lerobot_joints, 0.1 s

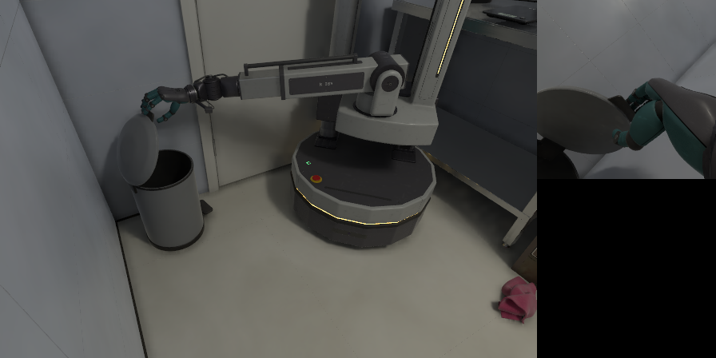R joints 73 85 124 -86 29 74, 394 -724 560, 48 -61 -63, 55 -34 76, 48, tips 15 16 122, 21 79 123, 4 79 123, -13 80 119, -28 81 106. Torso joints 162. Camera 1228 -55 1095, -74 -23 -64, -30 96 0
{"j1.pos": 72.9, "j2.pos": 84.6, "j3.pos": 123.6, "j4.pos": -85.8, "j5.pos": 29.0, "j6.pos": 73.7, "grip.pos": 51, "thumb_x.pos": 15.2, "thumb_y.pos": 16.3, "thumb_z.pos": 122.1, "index_x.pos": 20.9, "index_y.pos": 78.8, "index_z.pos": 123.0, "middle_x.pos": 3.8, "middle_y.pos": 78.9, "middle_z.pos": 122.8, "ring_x.pos": -12.6, "ring_y.pos": 79.7, "ring_z.pos": 119.4, "little_x.pos": -27.9, "little_y.pos": 81.4, "little_z.pos": 106.5, "t1.pos": 161.5}

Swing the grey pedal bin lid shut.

{"j1.pos": 75.7, "j2.pos": 80.1, "j3.pos": 99.7, "j4.pos": -75.0, "j5.pos": 32.5, "j6.pos": 63.3, "grip.pos": 51, "thumb_x.pos": 15.3, "thumb_y.pos": 16.1, "thumb_z.pos": 122.1, "index_x.pos": 20.9, "index_y.pos": 79.1, "index_z.pos": 123.0, "middle_x.pos": 3.8, "middle_y.pos": 79.5, "middle_z.pos": 123.1, "ring_x.pos": -12.7, "ring_y.pos": 79.9, "ring_z.pos": 119.2, "little_x.pos": -27.9, "little_y.pos": 81.4, "little_z.pos": 106.7, "t1.pos": 161.5}
